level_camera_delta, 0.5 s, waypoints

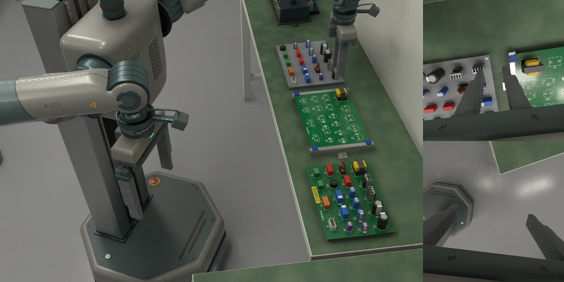R -177 772 684, 0 100 0, -37 0 -93, 128. L 333 961 1320, 0 100 0, 8 0 -100, 34. Base. Camera 1039, -5 69 72, 100 7 0

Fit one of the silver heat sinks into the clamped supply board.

R500500500500500500500 L500508532500500500500 B500500500
